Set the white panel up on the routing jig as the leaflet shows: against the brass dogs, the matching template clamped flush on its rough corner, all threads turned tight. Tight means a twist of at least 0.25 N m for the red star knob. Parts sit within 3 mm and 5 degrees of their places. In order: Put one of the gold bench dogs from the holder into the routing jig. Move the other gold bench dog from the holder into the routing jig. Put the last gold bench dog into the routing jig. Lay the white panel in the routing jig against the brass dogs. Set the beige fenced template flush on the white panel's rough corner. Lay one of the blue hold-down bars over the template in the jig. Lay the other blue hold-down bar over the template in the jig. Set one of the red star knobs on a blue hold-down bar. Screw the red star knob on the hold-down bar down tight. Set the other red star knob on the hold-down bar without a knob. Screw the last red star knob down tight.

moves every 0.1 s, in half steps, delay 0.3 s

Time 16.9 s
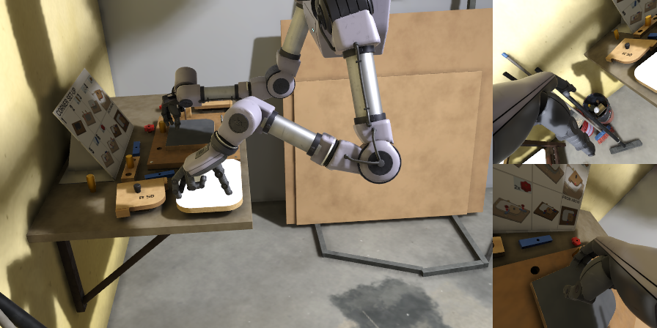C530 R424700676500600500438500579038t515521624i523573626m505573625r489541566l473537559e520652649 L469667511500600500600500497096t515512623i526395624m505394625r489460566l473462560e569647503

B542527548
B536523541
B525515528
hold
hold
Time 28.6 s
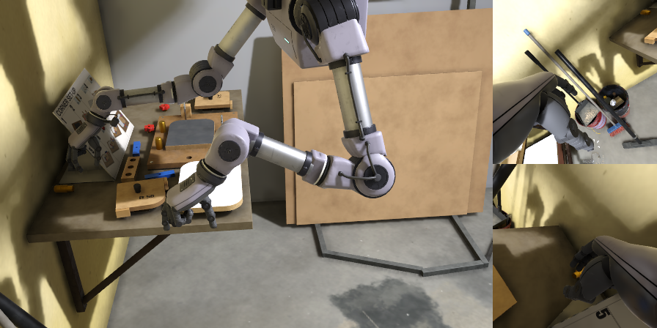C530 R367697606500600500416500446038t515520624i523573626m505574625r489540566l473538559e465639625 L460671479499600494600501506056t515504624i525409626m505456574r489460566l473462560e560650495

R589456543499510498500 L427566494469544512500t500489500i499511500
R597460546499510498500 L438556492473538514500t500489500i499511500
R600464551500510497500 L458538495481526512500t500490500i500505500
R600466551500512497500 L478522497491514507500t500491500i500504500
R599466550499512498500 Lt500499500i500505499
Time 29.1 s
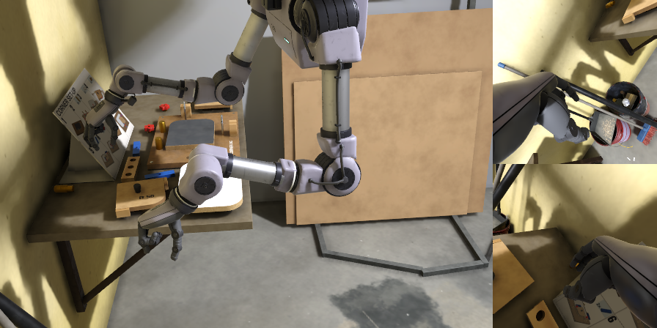C530 R385683616499600500412499453038t515520624i523573626m505574625r489540566l473538559e485650634 L441687476485594471594506468031t515487624i523426626m505456574r489460566l473462560e545655508

R599464552499512498500 L497502500t501486497i499519495m500500498r500500498l500500498
R599464552500510497500 Lt499500500i500499500m500501500r500500499l500500499
R595466550500510497500 L500500500t500499500i501497501m500500501r500500501l500500501
R584470543499510498500 Li501490502m500500501r500500501l500500501
R572476538500508500500
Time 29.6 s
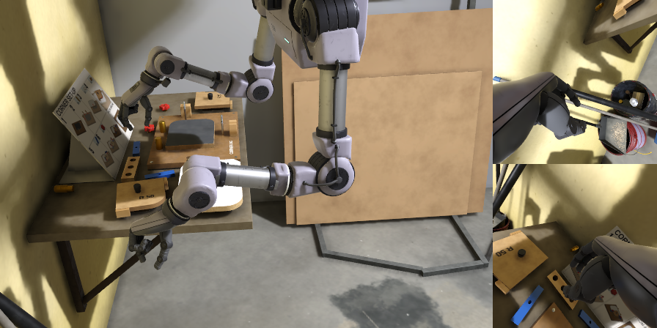C530 R411673630499600500407500462038t515520624i523573626m505574625r489540566l473538559e507654653 L438690476480593468592507462012t516474623i522439623m505457573r489460565l473462558e544655508

R546484523499506498500
R524490512
R511496504
hold
hold
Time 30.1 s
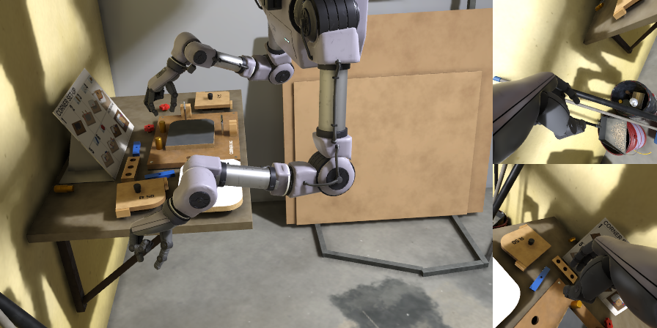C530 R427667637500600500405500469038t515520624i523573626m505574625r489540566l473538559e521647673 L438690476480593468592507462019t515477624i523429625m505457574r489460566l473462559e544655508

hold
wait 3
R500500503
hold
hold
hold
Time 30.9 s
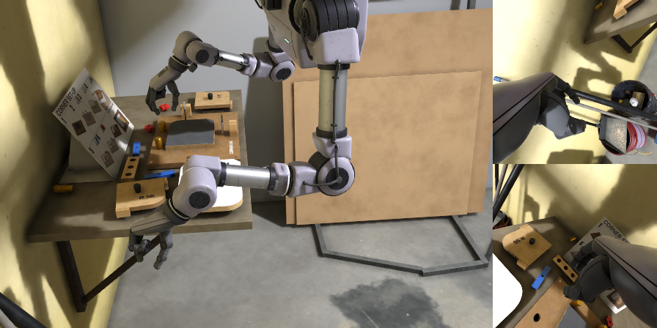C530 R427667638500600500405500469038t515520624i523573626m505574625r489540566l473538559e521646674 L438690476480593468592507462019t515477624i523429625m505457574r489460566l473462559e544655508

B500500499
B501500494
B502499485
B504499474
B507498464
B509498453
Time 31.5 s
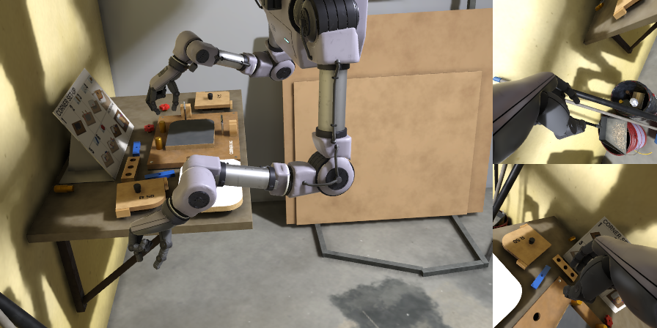C530 R428667639500600500405500470038t515520624i523573626m505574625r489540566l473538559e523646675 L437690477479593469592507461019t515477624i523429625m505457574r489460566l473462559e542655508

B510498445
B511497437
B512497430
B514496424
B514496421
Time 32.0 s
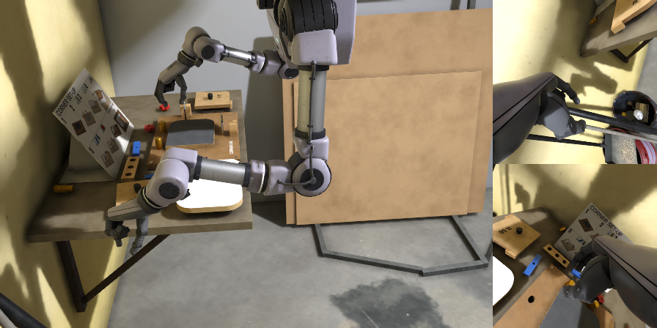C530 R434667656500600500401500485038t515520624i523573626m505574625r489540566l473538559e535645677 L417690495475593472584507447019t515477624i523429625m505457574r489460566l473462559e525655509

B514496419
B514496418
B515496419
B514497421
B513497424
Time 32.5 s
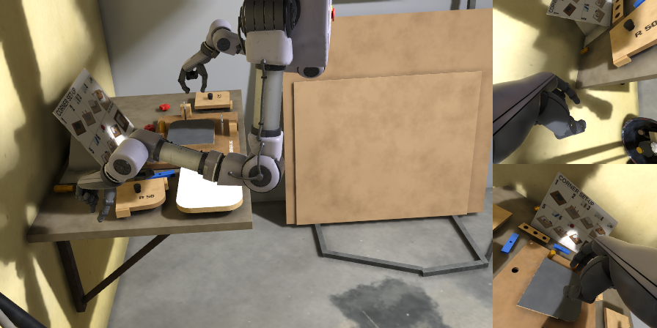C530 R452667684500600499401500514038t515520624i523573626m505574625r489540566l473538559e555645675 L391690534468593480566507425019t515477624i523429625m505457574r489460566l473462559e497655517

B512497429
B511497437
B511497443
B509498454
B507499464
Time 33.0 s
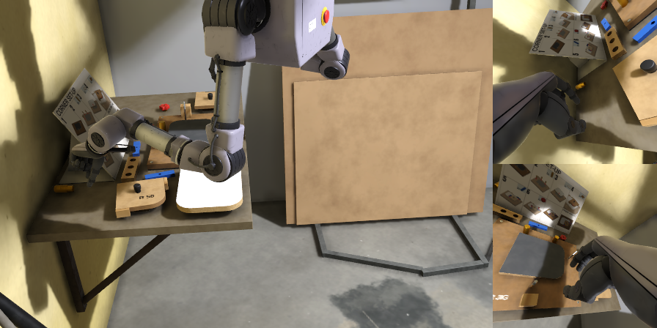C530 R477667704500600500408500540038t515520624i523573626m505574625r489540566l473538559e573645668 L376690577464593490543507410019t515477624i523429625m505457574r489460566l473462559e475655531

B504499474
B502499485
hold
hold
hold
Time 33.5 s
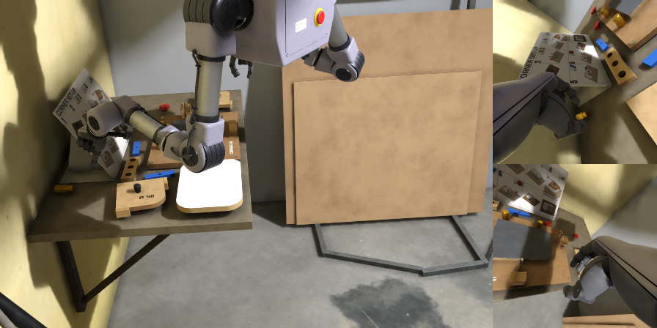C530 R491667712500600500415500553038t515520624i523573626m505574625r489540566l473538559e580645663 L373690600463593495530507405019t515477624i523429625m505457574r489460566l473462559e466655540

hold
hold
L493504501
L482510503500500503500
L461522508499502506500
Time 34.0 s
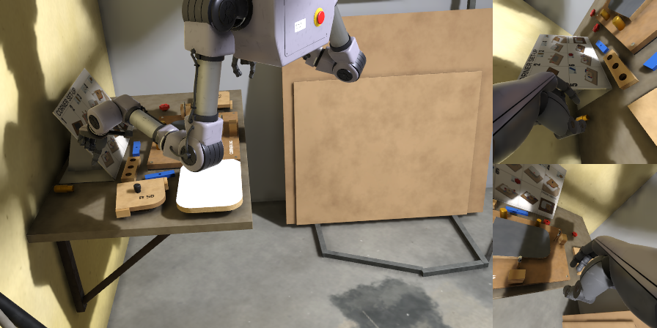C530 R491667712500600500415500553038t515520624i523573626m505574625r489540566l473538559e580646663 L374690600463593495529507405019t515477624i523429625m505457574r489460566l473462559e466655540

L443532511499504508500
L424542513500504510500
L413548515500504513500
L408552516501504514500
L411550516501504514500
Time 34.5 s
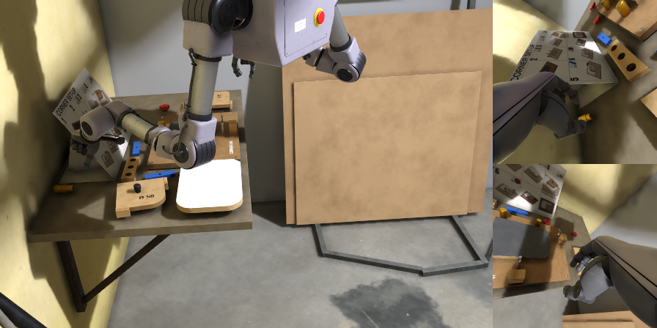C530 R491667712500600500415500553038t515520624i523573626m505574625r489540566l473538559e580646663 L362696603458591496527508404019t515477624i523429625m505457574r489460566l473462559e458654544

L424544513500502513500
L437534511500502510500
L459524509499502506500
L478512504
L494506502500500503500
